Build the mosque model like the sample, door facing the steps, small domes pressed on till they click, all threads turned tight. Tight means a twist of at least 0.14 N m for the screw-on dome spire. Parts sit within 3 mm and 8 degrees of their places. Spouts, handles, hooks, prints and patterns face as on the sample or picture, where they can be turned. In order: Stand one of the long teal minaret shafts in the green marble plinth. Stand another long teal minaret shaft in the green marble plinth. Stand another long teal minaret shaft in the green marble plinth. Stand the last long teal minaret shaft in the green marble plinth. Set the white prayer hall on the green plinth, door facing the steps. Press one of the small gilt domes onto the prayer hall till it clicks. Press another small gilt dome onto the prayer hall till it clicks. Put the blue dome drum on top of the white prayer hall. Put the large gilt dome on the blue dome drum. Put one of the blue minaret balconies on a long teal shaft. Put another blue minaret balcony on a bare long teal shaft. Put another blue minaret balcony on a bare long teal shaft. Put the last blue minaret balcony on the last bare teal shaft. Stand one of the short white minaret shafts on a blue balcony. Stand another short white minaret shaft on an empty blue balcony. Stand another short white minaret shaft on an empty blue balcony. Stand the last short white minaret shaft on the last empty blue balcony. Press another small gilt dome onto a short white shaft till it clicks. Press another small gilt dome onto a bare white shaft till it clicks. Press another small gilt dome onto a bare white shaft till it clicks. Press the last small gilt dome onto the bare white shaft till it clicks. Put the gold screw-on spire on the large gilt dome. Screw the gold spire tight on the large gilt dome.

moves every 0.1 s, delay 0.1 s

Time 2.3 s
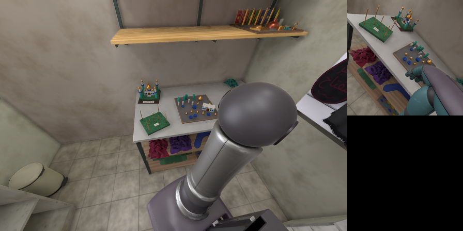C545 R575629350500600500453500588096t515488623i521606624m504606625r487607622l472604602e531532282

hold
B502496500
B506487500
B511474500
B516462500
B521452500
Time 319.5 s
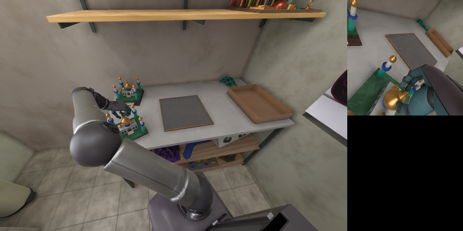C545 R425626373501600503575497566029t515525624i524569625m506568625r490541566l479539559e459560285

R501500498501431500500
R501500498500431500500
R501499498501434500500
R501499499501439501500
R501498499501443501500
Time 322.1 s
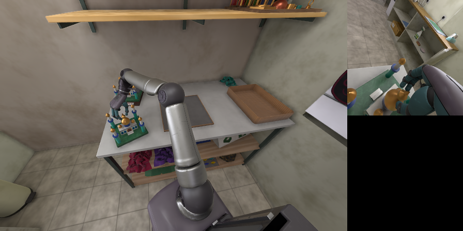C545 R425626373499600496441496419029t515525624i524569625m506568625r490541566l479539559e499564337

Ri500495500m500495500
Rt499504500i500495500m500495500
Rt499503500i500495500m500495500
Rt500501500i500495500m500499500
Ri499499500m500499500
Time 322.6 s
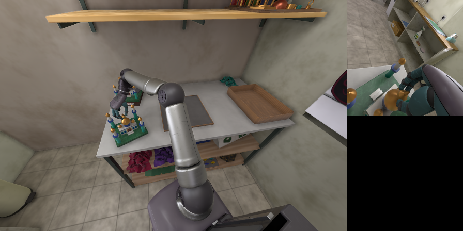C545 R425626373499600496441496419018t515529624i524561626m506563626r490541566l479539559e499564337

Rt501510497i499496498m500495497r500500499
Rt502522493i498491496m499489495r500500497l500500497
Rt502522493i498489496m499489495
R501499499r500500497
R501501499500506500500t501520493r500500497l501501498
R501504499500515500500l501501498
R501505499500531500500r500500497l501501498
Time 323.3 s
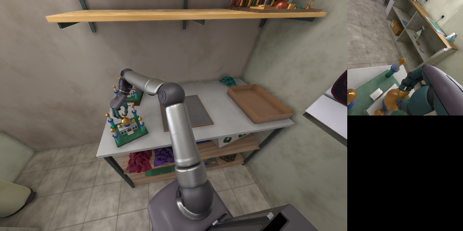C545 R425626373499600496437497422015t515531624i524560625m506561625r490541561l479540555e500563336

R501505499500547500500t502523492i498489496m500488495r500500497l500500498
R501504499500559500500t502526490i498487495m500487494l500500498
R501504499500566500500t503529488i498486495m500486494r500501497l500500498
R501504500500568500500l500501498
R502504500501569500500i497488495
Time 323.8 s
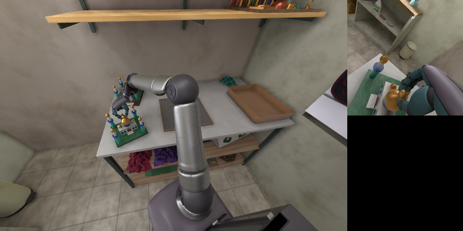C545 R424626373497600498401497486014t514531624i525558625m507561625r490541557l479541552e509547320

R502504500501565500500r499501499
R502504499501560500500
R502504500501555501500
R502504500500551501500
R502504500500547501500
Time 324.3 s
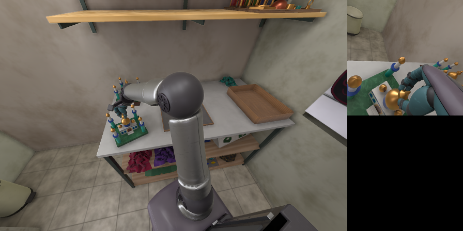C545 R424626373497600501422497562014t514532624i524559625m507562625r490542556l478541551e503538299

R502504500500546500500
R502504499500547499500t506528488m498484493r500501499e455506459
R502504499501550499500
R502504500501555499500
R502503500501560499500
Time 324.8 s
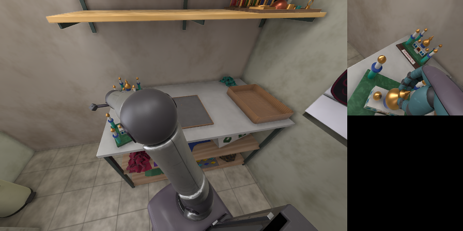C545 R424626373497600501469498595013t515532623i524560625m505562625r490543556l478541551e491539286

R502503500501565499500
R502503500501567499500t503527489i497485495m500486494
R502503499501569498500
R502503499501569498500
R502503499500569499500t501528488
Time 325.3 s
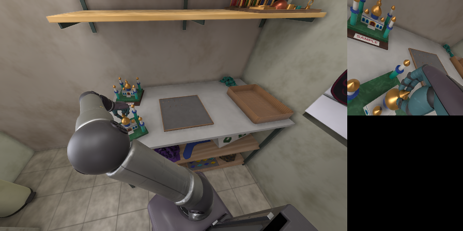C545 R424626373500600503561497579014t517531624i524560625m505560625r490543556l478541551e463555280

R502503499500569499500
R502502499499561499500
R502500498499549499500
R502498498499533499500
hold
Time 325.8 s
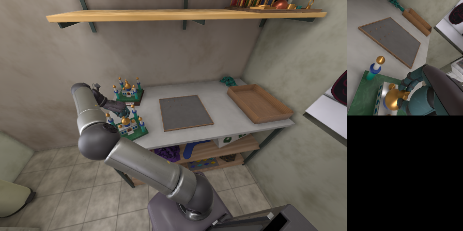C545 R425626373503600503599497514014t515531624i524559625m505561625r490543556l478541551e451573296

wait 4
R502499499500500500500
hold
hold
hold
Rt501518494i498491497m500492497
Rt500503499i500499499m500498499
Rt500498500i500502500m500502500
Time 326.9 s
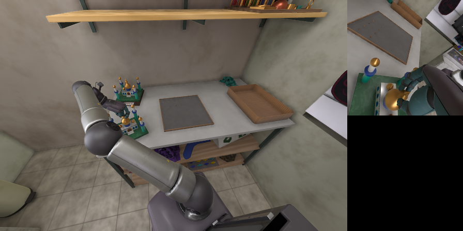C545 R425626373503600502600496507015t515530624i524560625m505561625r490543556l478541551e451575298

Rt500497500i500504500m500504500
Rt500494500i500508500m500507500r500499501l500499501
Ri499508500r500497503l500499504
Rt500497500m501504500r500498506l500499503
Ri500502500r500499504l501499506
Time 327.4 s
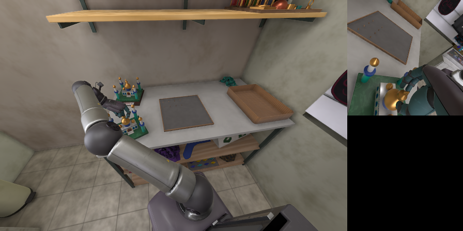C545 R425626373504600502600496507030t515524624i524569625m505569625r490540559l478540554e451575298

R501500500500497500500r500500503
R501499499500490500500r500500502l501499504
R501499498500478500500r500500502l500500502
R501498498500461501500r500500502
R502498499500447501500r500500502l500500501
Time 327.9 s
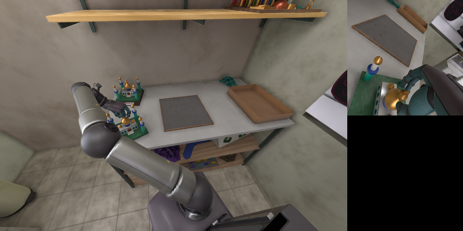C545 R425626373503600502596497527030t515524624i524569625m506569625r490540564l478539559e452570292

R502498499500438500500r500500502
R502499499500434500500r500500502
R502500499500432499500
R502500498501431500500
R501500498501431500500
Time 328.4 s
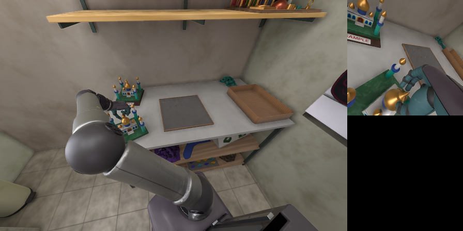C545 R425626373500600503541498591030t515524624i524569625m506569625r490540566l478539560e469550278

R501499498501433501500
R501499498501438501500
R501498499501443501500
R501498499501447501500
R502497500501451501500
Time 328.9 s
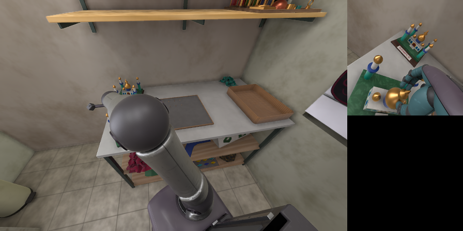C545 R425627373499600501459498591030t515524624i524569625m506569625r490540566l478539560e491539286

R502496501501453502500
R502496501501453502500
R502496501500451502500
R501496501500448502500
R500496502499442502500
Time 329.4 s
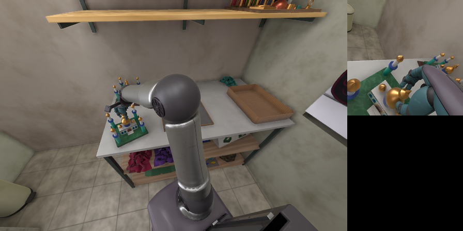C545 R425627372499600500412499547030t515524624i524569625m506569625r490540566l478539560e505539302

R500496502499437502500
R501496501499434502500
R502497501499432503500e494539561
R502497501499432502500
R502498501498435502500
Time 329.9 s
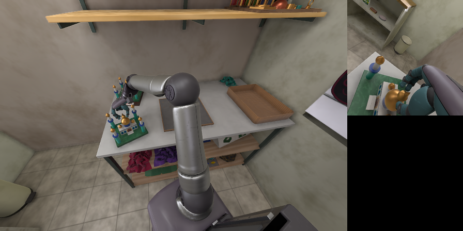C545 R424626372498600498408498461030t515524624i524569625m506569625r490540566l478539560e506551325

R502499501499446501500
R503500501499460500500
R503499500499477500500
hold
hold
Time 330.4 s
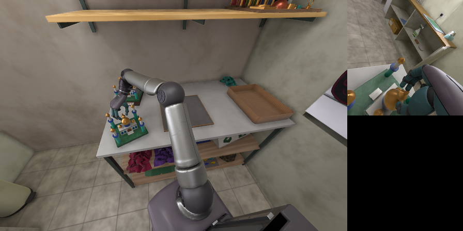C545 R425626373499600497440497420030t515524624i524569625m506569625r490540566l478539560e499563335

hold
hold
Rt500504500i500496500m500495500
hold
Rt500503501i499495500m500495500
Rt500503501i499495500m500495500
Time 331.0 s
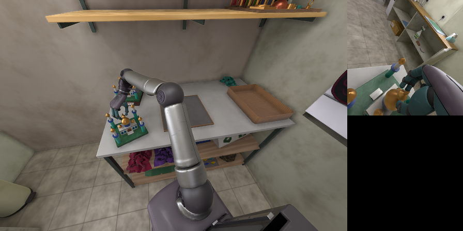C545 R425626373499600496441496419024t515527624i524566625m506565625r490540566l478539560e499564336

Rt500503500i500495500m500495500
Rt500505500i500495500m500498500
Rt500501500i500497500m500500499
Rt501513496i499495498m500494497r500500499l501500499
Rt502523492i498490496m500488495r500500497l501500497
hold
R501500499500501500500r500500497
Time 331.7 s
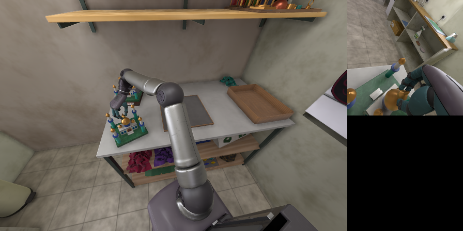C545 R425626373499600496441496419015t515531624i524561625m506561625r490540564l479539558e499564336

R501503499500508500500i498490497r500500497l501500497
R501505499500519500500
R501505499500536500500t503523492i498489496m499488495r500500497
R501505499500551500500t503526490i498488495m499487494r500500497l500500498
R501504499500561500500t503529488i498487495m499486494l500500498
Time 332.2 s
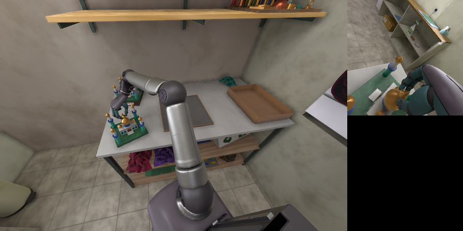C545 R424626373498600496428496430015t515531624i523560625m506561625r490540561l479539555e501560333

R502504499500566500500t504530487i498486495r500501498l500501498
R502504499500568500500r500501498
R502504499500568500500l500501499
R502504499500564500500
R502504499501559500500r499501499l500501499
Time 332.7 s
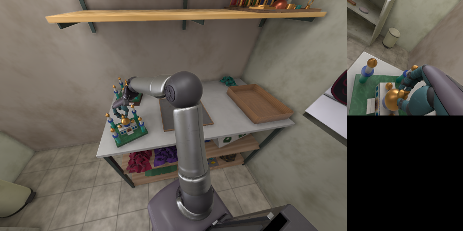C545 R424626373497600499402497518014t515531624i524560625m506560625r490541557l479540552e507541308

R501504499501554500500
R501504499501550500500
R501504498501547500500t504529488r500502499
R501504499500546500500
R501504499500547500500
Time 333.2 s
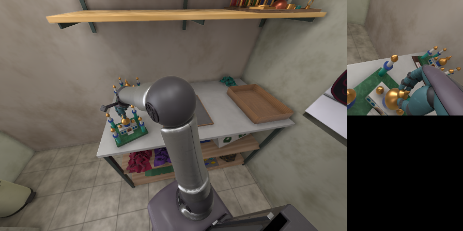C545 R424626373497600501438497578014t515531624i525560625m506561625r490542556l478541551e496538291

R501504499501549500500e450514462
R501504499501554499500e442521463
R501504499501560499500
R501503499501565499500
R501503499501567499500
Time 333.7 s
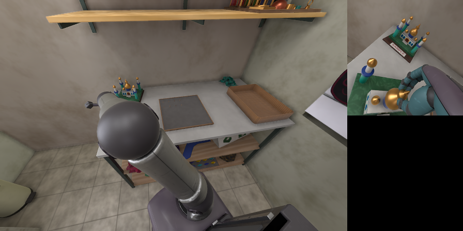C545 R424626373498600502496498600014t515531624i525560625m506560625r490543556l478541551e480543280

R501503500501568499500
R501503500501569499500
R501503500500569499500
R501504499500568499500
R501502499499559499500
